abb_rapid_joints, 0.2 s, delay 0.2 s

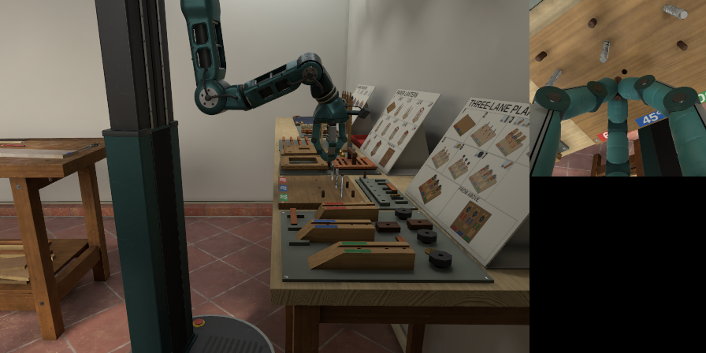R joints 1 -2 115 25 -81 142, 412 41 106, 1 0 -100, -76 -65 -1, 3, tips 0 -9 152, 8 5 152, -9 5 152. Torso joints 841. Base. Camera 449 -965 321, -21 94 -26, 98 21 -1
MoveAbsJ [1.0,-2.2,114.9,25.4,-81.1,141.9], vmax, fine, tool0;
g_MoveTo 2.6;
Set_thumb [0.0,-9.1,152.0];
Set_index [8.1,4.7,151.9];
Set_middle [-8.9,5.2,152.5];
Set_torso [841.2];
Set_base [0.0,0.0,0.0];

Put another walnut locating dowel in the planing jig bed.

MoveAbsJ [1.4,-7.2,111.1,26.4,-73.7,137.7], vmax, fine, tool0;
g_MoveTo 0.0;
Set_thumb [0.0,1.1,146.1];
Set_index [-4.9,-2.3,143.9];
Set_middle [5.4,-3.4,143.3];
Set_base [0.1,0.0,0.0];
